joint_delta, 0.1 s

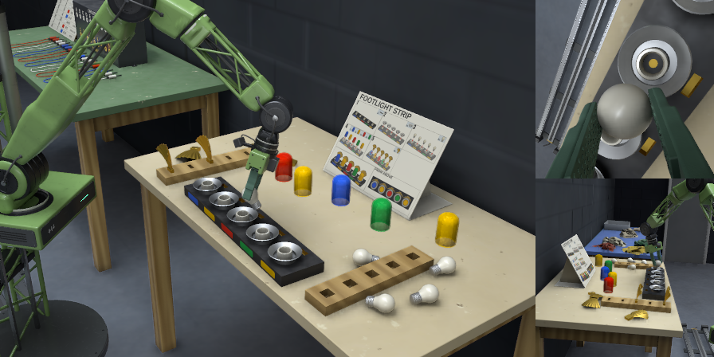R joints -1 35 100 -11 62 -169, 784 -24 126, -27 -18 -95, 3 98 -19, 42. Torso joints 547. Base. Camera 1202 -1546 959, -21 87 -44, 97 23 0

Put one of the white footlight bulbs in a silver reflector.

R461493526516564505499 B500500500
